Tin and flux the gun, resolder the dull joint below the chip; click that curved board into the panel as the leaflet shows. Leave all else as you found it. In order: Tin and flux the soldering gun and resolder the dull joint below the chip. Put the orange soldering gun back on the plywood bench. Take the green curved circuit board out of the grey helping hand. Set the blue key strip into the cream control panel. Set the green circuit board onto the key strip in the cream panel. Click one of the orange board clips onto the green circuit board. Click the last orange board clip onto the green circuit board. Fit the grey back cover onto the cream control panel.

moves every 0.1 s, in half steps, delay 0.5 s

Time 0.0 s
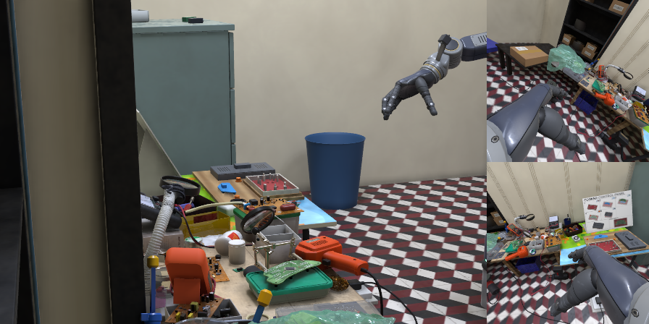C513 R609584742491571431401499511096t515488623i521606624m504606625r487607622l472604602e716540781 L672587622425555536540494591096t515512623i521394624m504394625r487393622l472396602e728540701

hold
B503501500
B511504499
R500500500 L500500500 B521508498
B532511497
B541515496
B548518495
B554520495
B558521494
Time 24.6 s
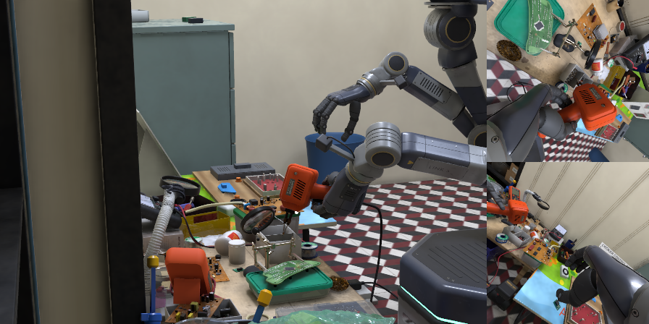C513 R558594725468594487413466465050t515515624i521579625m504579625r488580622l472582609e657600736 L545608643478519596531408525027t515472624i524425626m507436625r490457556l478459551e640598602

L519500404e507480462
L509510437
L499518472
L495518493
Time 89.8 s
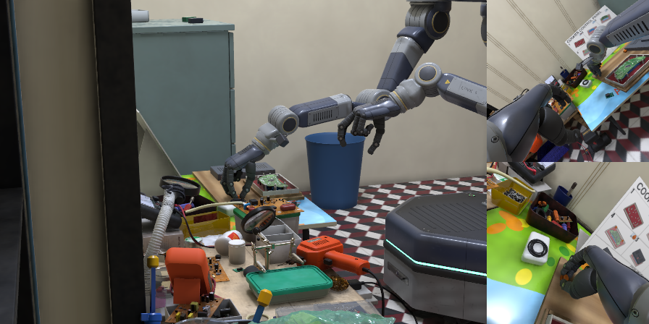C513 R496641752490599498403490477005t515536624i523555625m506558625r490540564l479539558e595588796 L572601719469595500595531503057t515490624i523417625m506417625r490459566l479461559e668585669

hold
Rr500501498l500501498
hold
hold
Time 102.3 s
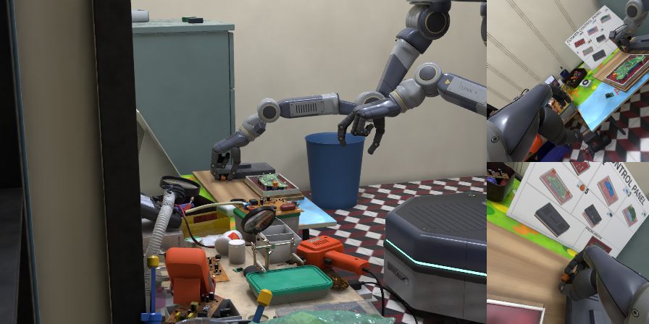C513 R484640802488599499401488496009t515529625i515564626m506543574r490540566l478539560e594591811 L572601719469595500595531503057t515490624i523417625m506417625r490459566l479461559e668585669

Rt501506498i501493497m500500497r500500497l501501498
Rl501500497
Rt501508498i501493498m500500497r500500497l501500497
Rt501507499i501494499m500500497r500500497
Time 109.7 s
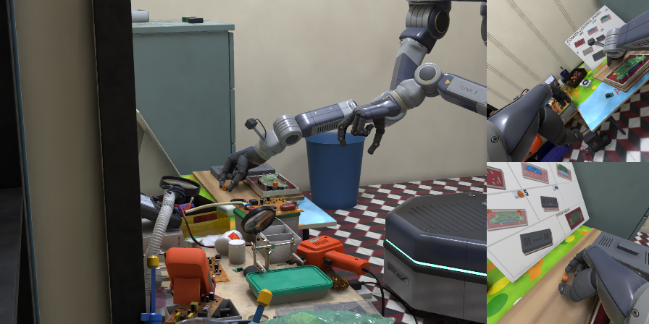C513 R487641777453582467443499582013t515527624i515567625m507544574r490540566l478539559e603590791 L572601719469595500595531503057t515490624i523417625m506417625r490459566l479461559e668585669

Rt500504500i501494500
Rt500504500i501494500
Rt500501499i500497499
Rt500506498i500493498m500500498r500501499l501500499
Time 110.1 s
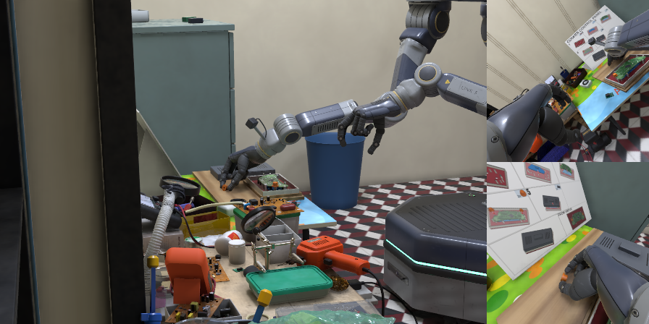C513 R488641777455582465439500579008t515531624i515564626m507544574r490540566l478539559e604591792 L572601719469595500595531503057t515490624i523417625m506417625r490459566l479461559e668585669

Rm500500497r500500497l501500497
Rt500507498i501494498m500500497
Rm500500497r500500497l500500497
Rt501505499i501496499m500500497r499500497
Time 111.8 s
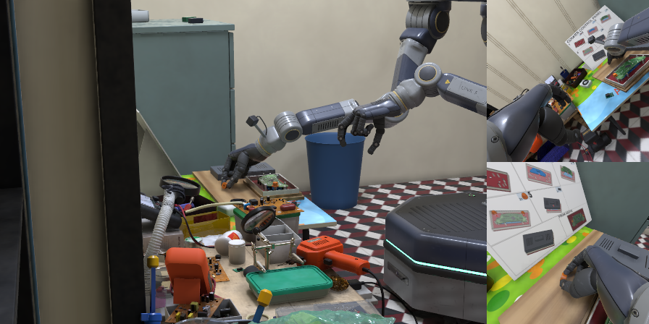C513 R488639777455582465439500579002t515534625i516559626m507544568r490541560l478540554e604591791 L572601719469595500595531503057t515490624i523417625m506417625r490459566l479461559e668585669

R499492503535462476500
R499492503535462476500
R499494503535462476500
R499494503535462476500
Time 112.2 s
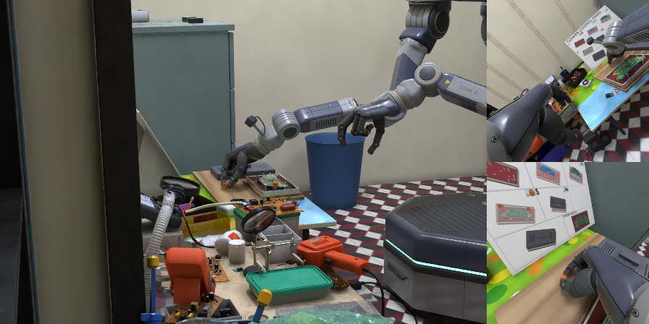C513 R488639778465589470429496571002t515534625i516559626m507544568r490541560l478540554e602589791 L572601719469595500595531503057t515490624i523417625m506417625r490459566l479461559e668585669

R500494504534462478500
R503496503538462487500
R504500500541462499500
R506502499542462506500
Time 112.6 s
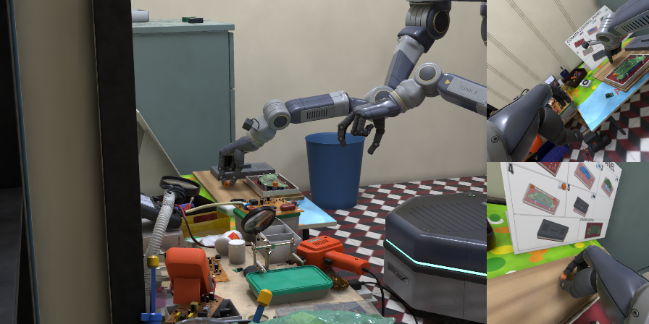C513 R489638779489599489411495546002t515534625i516559626m507544568r490541560l478540554e594584791 L572601719469595500595531503057t515490624i523417625m506417625r490459566l479461559e668585669

R507504501542462506500
R507504501541462504500e518516501
R507504501541462504500
R507504501541462504500t501505498
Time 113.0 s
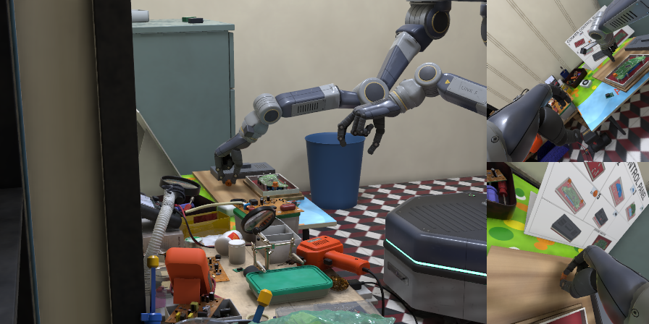C513 R489637781501599512402498522002t515534625i516559626m507544568r490541560l478540554e590581791 L572601719469595500595531503057t515490624i523417625m506417625r490459566l479461559e668585669

R508506503541462504500
R505506502537466503500
R505506502530472504500
R503506503519484503500
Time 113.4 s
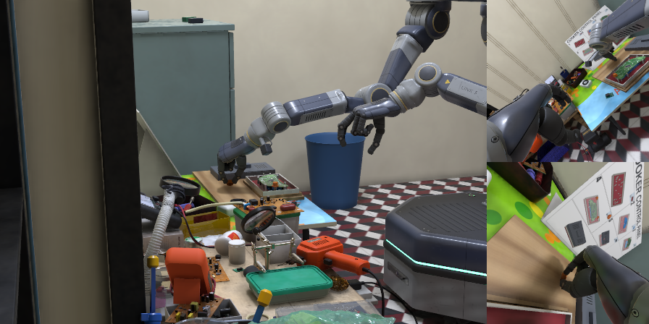C513 R490638782488588545401493487002t515534625i516559626m507544568r490541560l478540554e595585792 L572601719469595500595531503057t515490624i523417625m506417625r490459566l479461559e668585669

R502506504
R501504502
hold
hold
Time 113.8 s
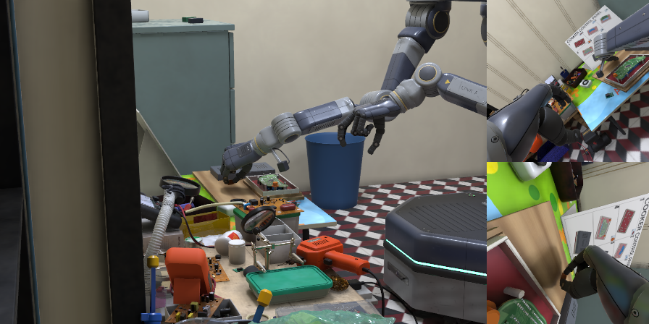C513 R491639783471572563409498459002t515535624i516559626m507544568r490541560l478540554e599590796 L572601719469595500595531503057t515490624i523417625m506417625r490459566l479461559e668585669

R501500502
hold
hold
Rt501503500i500496499
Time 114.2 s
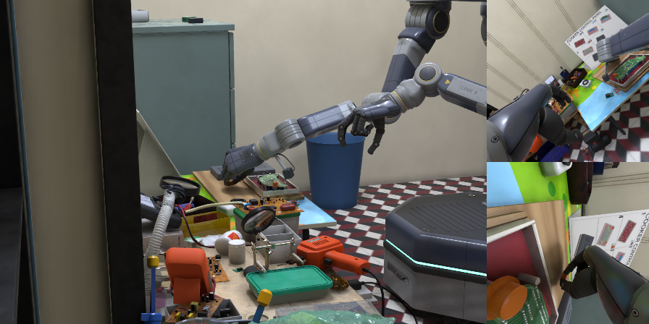C513 R491640783467568566411500455002t515535624i516559626m507544568r490541560l478540554e600590796 L572601719469595500595531503057t515490624i523417625m506417625r490459566l479461559e668585669

Rt500501500i500499500
Rt500499500i500501500
Rt500498500i500502500
Rt500497500i500503500
Rt500496500i500505500
Rt500495500i500507500m500500502r500500502l500500502
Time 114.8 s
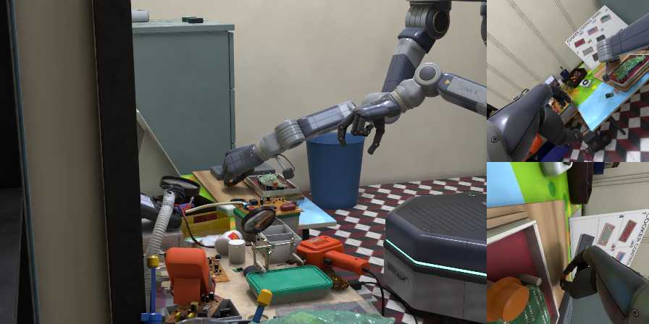C513 R491640783467568566410500455002t516534624i516559626m507544568r490541560l478540554e599590796 L572601719469595500595531503057t515490624i523417625m506417625r490459566l479461559e668585669

Ri499505499r500500504
Rm500500502r500500504l500500503
Rm500500502r500500502
Rt500499500m500500502r500500502
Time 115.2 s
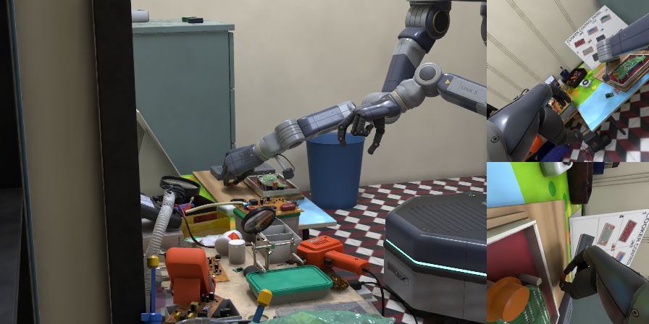C513 R491640783467568566410500455007t515531624i516562626m507544568r490541560l478540554e599590796 L572601719469595500595531503057t515490624i523417625m506417625r490459566l479461559e668585669

R500492500m500500502l500500501
R500484500m499500502
R503474501496500500500m499500502
R501470502488502497500m500500502l501499501
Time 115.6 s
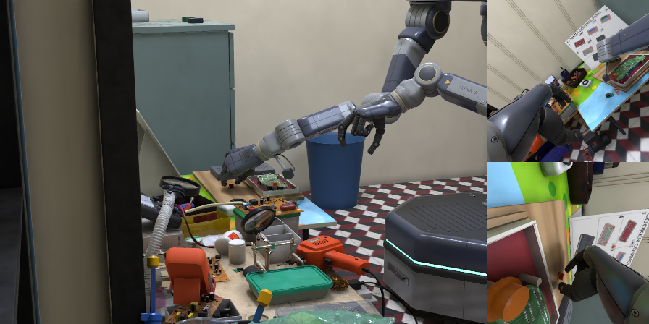C513 R491640783467568566410500455013t515527624i515567625m507544570r490541564l478540557e599590796 L572601719469595500595531503057t515490624i523417625m506417625r490459566l479461559e668585669

R500474504469506494500
R499478507451510489500
R498482510444512488500
R498484510442512487500
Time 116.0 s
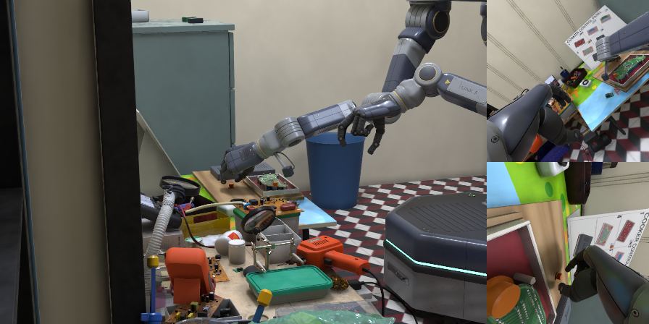C513 R491638783467568565410500455014t515527624i515568625m506544572r490541566l478540558e600590796 L572601719469595500595531503057t515490624i523417625m506417625r490459566l479461559e668585669

R498486510442512487500
R498486510444512488500
R500488509454510490500
R500492504468506492500
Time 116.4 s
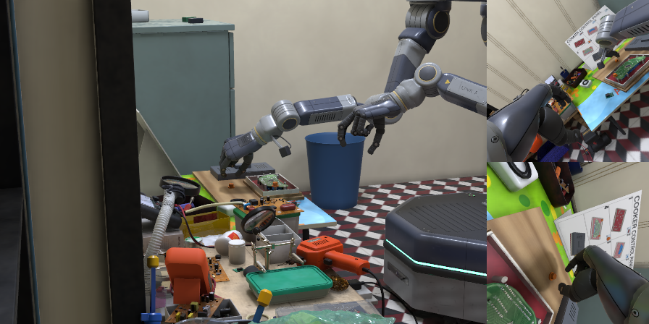C513 R491633784477588542407493463014t515527624i515568625m507544574r490541566l479539559e601591796 L572601719469595500595531503057t515490624i523417625m506417625r490459566l479461559e668585669

R499494503483504497500
hold
hold
hold
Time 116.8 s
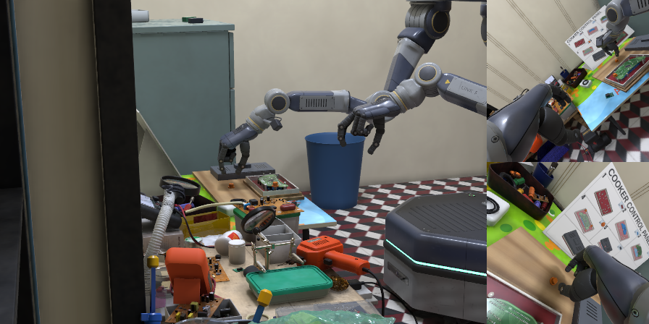C513 R491631784488599505404490474014t515527624i515568625m507544574r490541566l479539559e598590798 L572601719469595500595531503057t515490624i523417625m506417625r490459566l479461559e668585669

hold
hold
R503500501
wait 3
Rt500499500i500501501m500500501
Rt499491501i500511502m499501510
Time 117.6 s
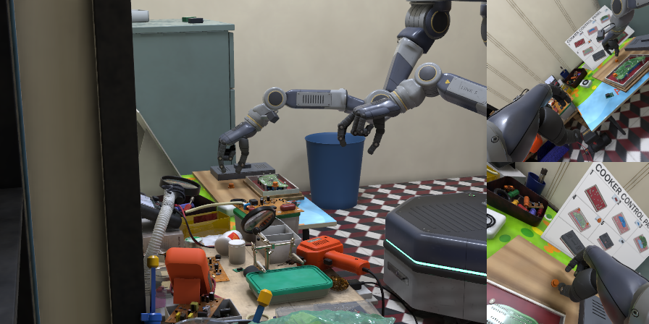C513 R491630784490599498403489477014t515527624i515568625m507544574r490541566l479539559e598590798 L572601719469595500595531503057t515490624i523417625m506417625r490459566l479461559e668585669

Rt499477502i503523502m498513534
Rt500468500i506530499m497541547
Rt501472497i505523497m500559536
Ri506514497m502543514
Rm502524501
Rt500497499
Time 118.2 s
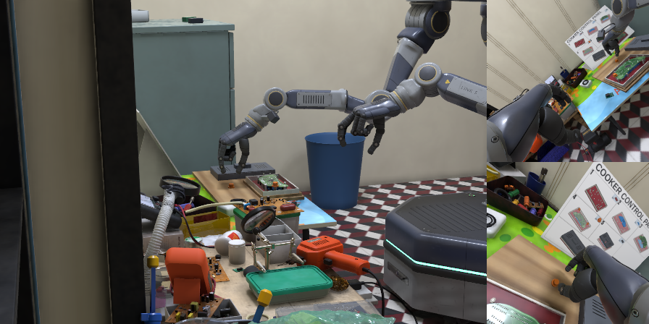C513 R491631784490599498403490477024t515521625i515576627m506543582r490541566l479539559e598590798 L572601719469595500595531503057t515490624i523417625m506417625r490459566l479461559e668585669

hold
Rt500502501i500499500m500499500
Rt500514502i500491501m500490500
Rt500517501i500489500m500488500
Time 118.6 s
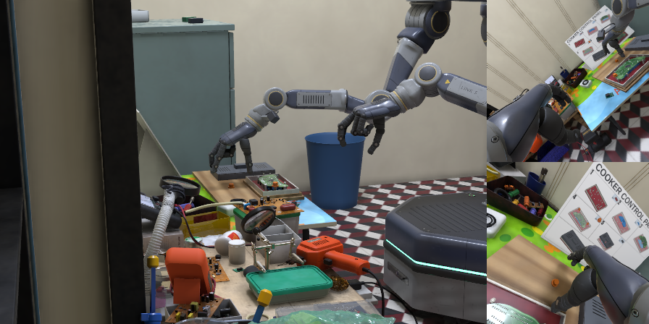C513 R491631784490599498403490477096t515490623i522603625m506600626r490541566l479539559e598590798 L572601719469595500595531503057t515490624i523417625m506417625r490459566l479461559e668585669

Ri500491499m500488500
Rt500509499i500491499m500488500
Rt500514500i500488500m500488500
Rt500516500i500487500m500488500
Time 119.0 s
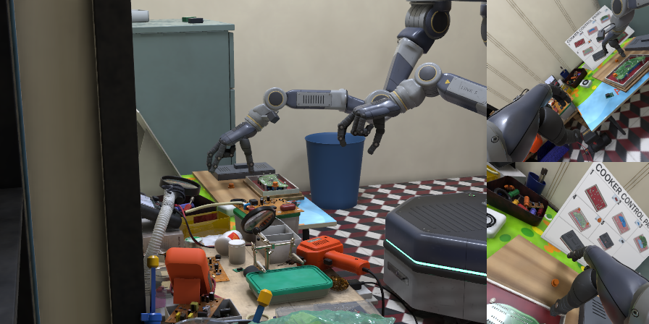C513 R491630784490599498403489477096t515489623i524602626m506604625r490541566l479539559e598590798 L572601719469595500595531503057t515490624i523417625m506417625r490459566l479461559e668585669

Rt500513500i500488500m500488500
Rt500509500i500488500m500488500
Rt500508500i500488500m501488500
Ri500492500
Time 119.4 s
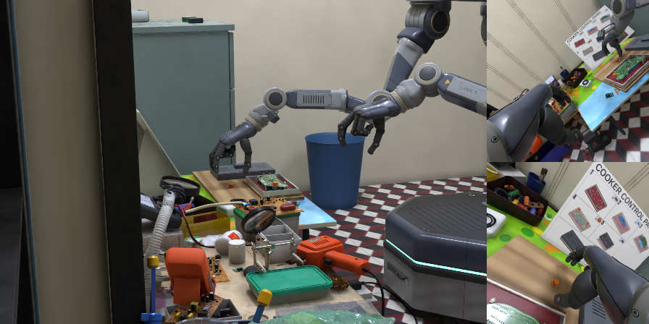C513 R491630784490599498403489477065t515508624i524588625m506587625r490541566l479539559e598590798 L572601719469595500595531503057t515490624i523417625m506417625r490459566l479461559e668585669

Rt501510498i499495499m500495498r500500499l500500499
Rt500501500i500496500m500496500r500499500l500500501
Rt500505499i500497499m500497499l501500500
Rt502519494i499490497m499490497r500500498l500500498
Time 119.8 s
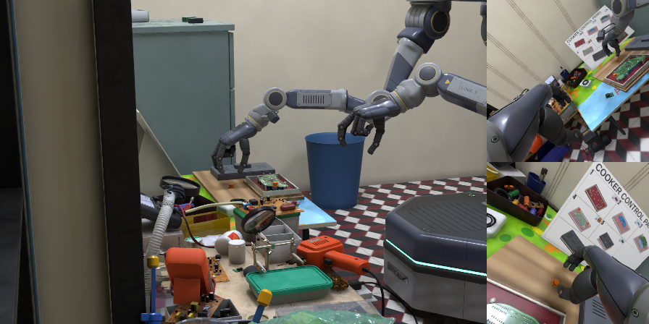C513 R491631784490599498403489477033t515524624i524571625m506572625r490541566l479539559e598590798 L572601719469595500595531503057t515490624i523417625m506417625r490459566l479461559e668585669

Rt500503499i500498499m500498499r500501500l501500500
Rt501511496i499494499m500494498r500501498l500500499
R500502500t498489504i501505503m500505503r500500501l500500501
R500504500i501505502
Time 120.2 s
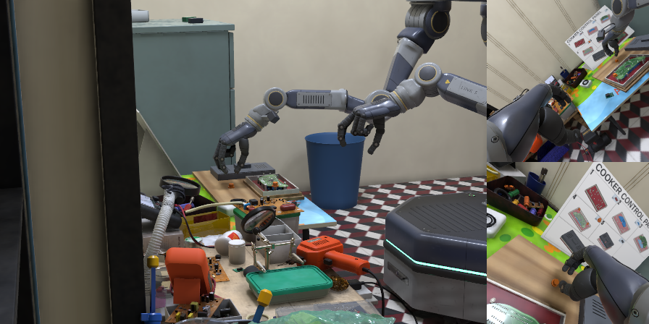C513 R491631784490599498403490477018t516531623i523564625m506565624r490540566l478539559e598590798 L572601719469595500595531503057t515490624i523417625m506417625r490459566l479461559e668585669

R501506502
R503506501t500496501m500501500
R503508501
R500508500
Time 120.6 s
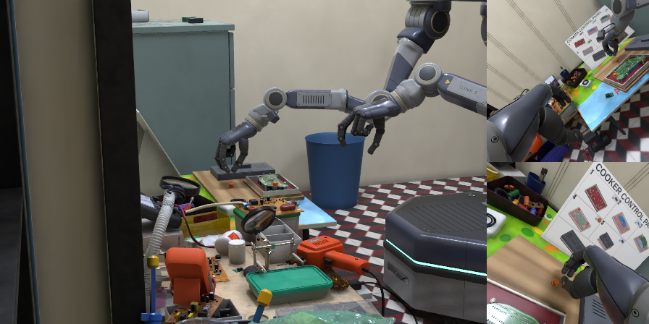C513 R491631784490599498403489477000t516542620i523557624m506558623r490541564l479539558e598590798 L572601719469595500595531503057t515490624i523417625m506417625r490459566l479461559e668585669

R500506500
R500506500
hold
hold
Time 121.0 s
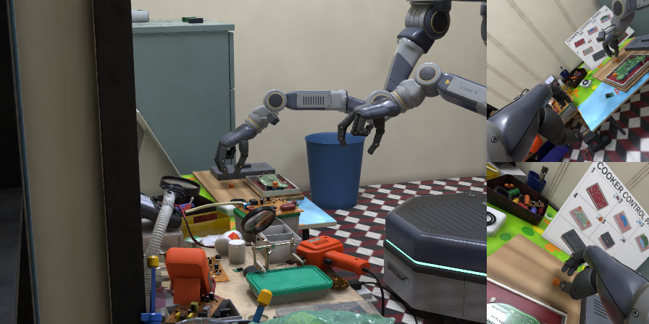C513 R491632784490599498403490477017t515531625i524563625m506563625r490540566l479539559e598590798 L572601719469595500595531503057t515490624i523417625m506417625r490459566l479461559e668585669

hold
hold
hold
hold
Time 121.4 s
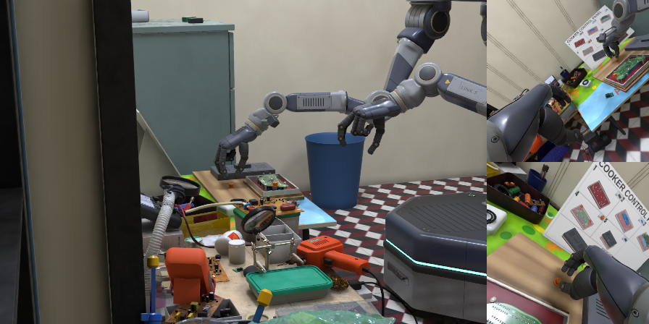C513 R491634784490599498403490477017t515531625i524563625m506563625r490540566l479539559e598590798 L572601719469595500595531503057t515490624i523417625m506417625r490459566l479461559e668585669

hold
R501510502
R501524502e500500496
R503526501
R502520499
R501514502
R501508502
hold
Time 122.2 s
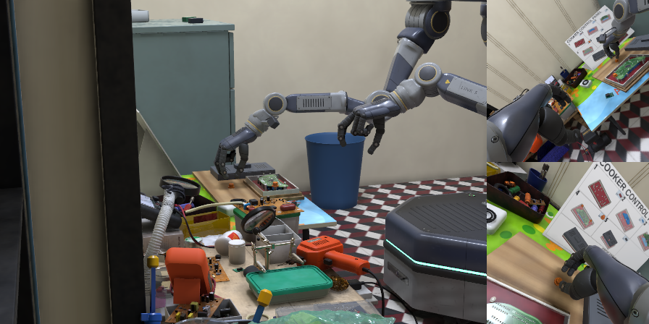C513 R491636784490599498403490477017t515531625i524563625m506563625r490540566l479539559e598590798 L572601719469595500595531503057t515490624i523417625m506417625r490459566l479461559e668585669

R502500499
hold
hold
hold
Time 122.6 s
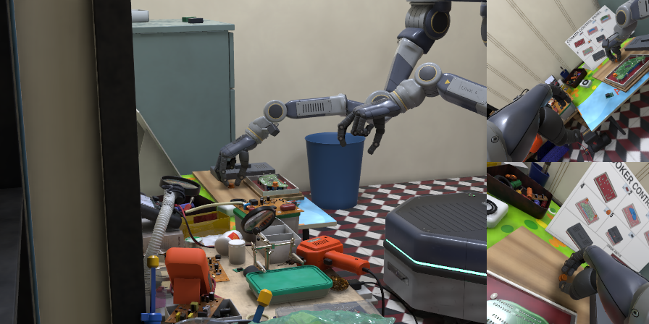C513 R491640784490599498403490477017t515531625i524563625m506563625r490540566l479539559e598590798 L572601719469595500595531503057t515490624i523417625m506417625r490459566l479461559e668585669

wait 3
R501502502
Rt501499500
hold
hold
Rt500505500i500495500m500495500
hold
Rt500505500i500494500m500495500
Rt500505500i500494500m500495500
Rt500500499i500494500m500495500
Rt501506498i499497499m500498499
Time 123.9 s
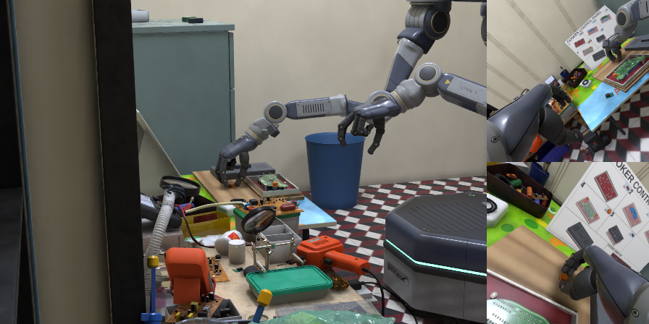C513 R491640784490599498403490477017t515531624i524563625m506562625r490540566l479539559e598590798 L572601719469595500595531503057t515490624i523417625m506417625r490459566l479461559e668585669

Rt502515495i498495497m500495497r500500498l500500498
Rt503524491i498492496m500492495r500500497l501500497
R500498500t503524491i498490496m499490495r500500497
R502492499t502521491i497489495m499489494r500500497l501501498
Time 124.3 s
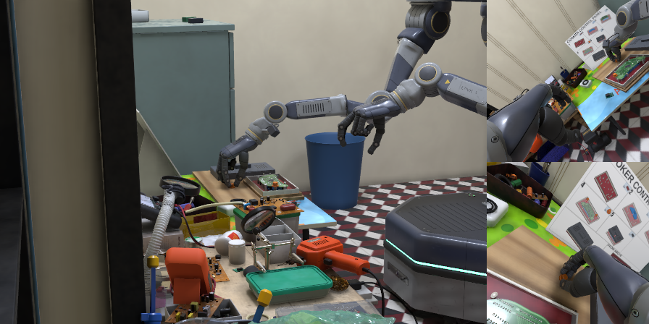C513 R491640784490599498403489477007t515534625i524556626m506556626r490540566l479539559e598590798 L572601719469595500595531503057t515490624i523417625m506417625r490459566l479461559e668585669

R500490500r500500497l501501498
R500492500t502520492r500500497l500500498
Rm500491495r500500497l500500498
hold
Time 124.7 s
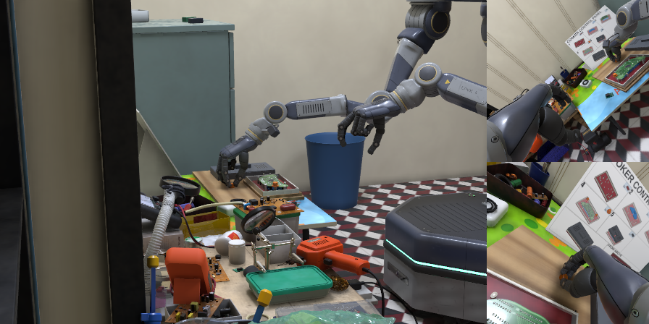C513 R491640784490599498403490477005t515537624i524556626m506557626r490540563l479539557e598590798 L572601719469595500595531503057t515490624i523417625m506417625r490459566l479461559e668585669

Rr500501498l500501498
R501492502
R501480502
R508468503500502500500r500501499l500501499
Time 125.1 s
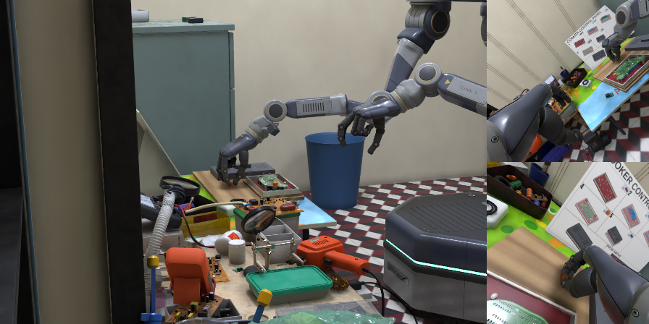C513 R491639784490599498403489477004t515537624i523557625m506556625r490540559l479540554e598590798 L572601719469595500595531503057t515490624i523417625m506417625r490459566l479461559e668585669

R517456508501508502500
R540464517499520503500
R572484529500536504500t501520492r499501499
R591498538501546506500
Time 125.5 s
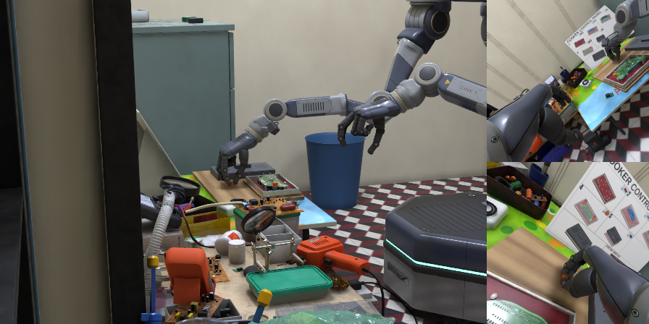C513 R491637784490599498403490477004t515537624i523557625m506556625r490541558l479541552e598590798 L572601719469595500595531503057t515490624i523417625m506417625r490459566l479461559e668585669

R595500541501550506500
R572502534500538504500
R537508519501520502500
R512510508500508500500
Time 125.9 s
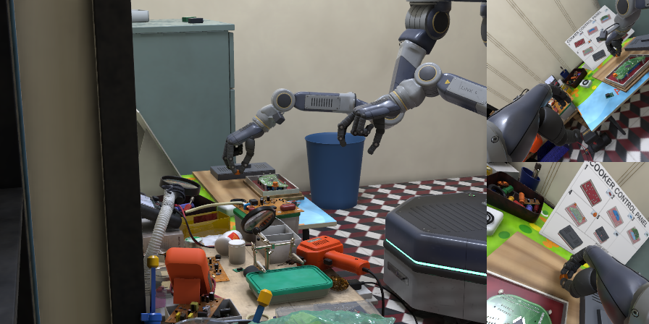C513 R500631788487599499401487492004t515537624i523557625m506556625r490542557l478542551e609596798 L572601719469595500595531503057t515490624i523417625m506417625r490459566l479461559e668585669

R503506501
hold
hold
hold
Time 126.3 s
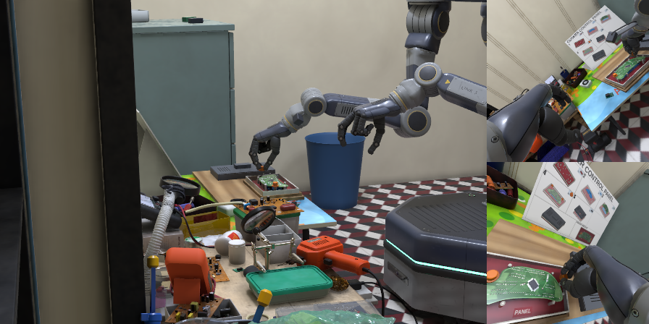C513 R515631795483599503403483518004t515537624i523557625m506556625r490542556l478542551e624602804 L572600719469595500595531503057t515490624i523417625m506417625r490459566l479461559e668585669

R502504504
R502510505
R503510503
R503508501
hold
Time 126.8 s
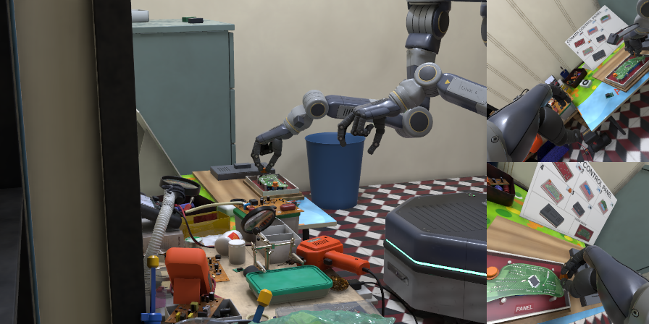C513 R515632795484599503403483520004t515537624i523557625m506556625r490542556l478542551e624602804 L572601719469595500595531503057t515490624i523417625m506417625r490459566l479461559e668585669

hold
R500500500
hold
Rt502523491i498487495m499490495r500501499
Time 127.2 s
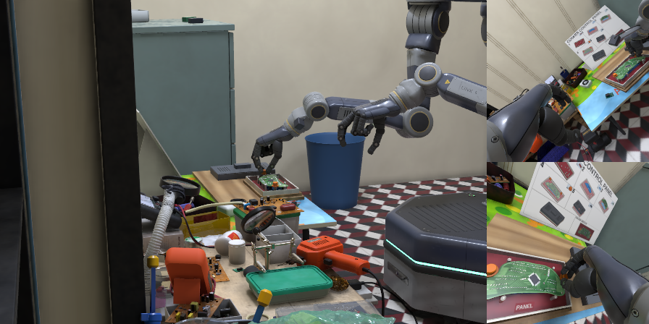C513 R515634796484599503403483520004t515537624i523557625m506556625r490542556l478542551e625602804 L572601719469595500595531503057t515490624i523417625m506417625r490459566l479461559e668585669

R501506502t502525489m499489494
R503514501i497486494
R503520501m500488494
R503526503
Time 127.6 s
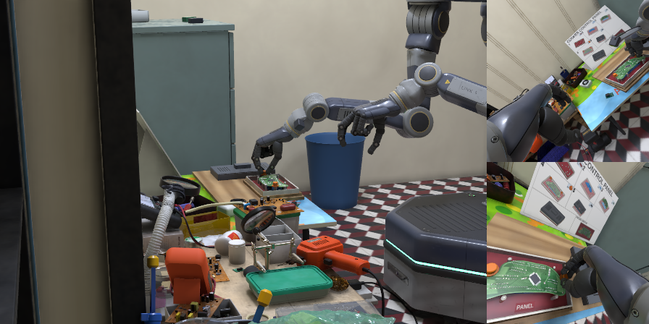C513 R515634796484599503403483520004t515537624i523557625m506556624r490542556l478542551e625602804 L572601719469595500595531503057t515490624i523417625m506417625r490459566l479461559e668585669

R503526503m500488495
R503524503t503525489
R503514501
R501502502
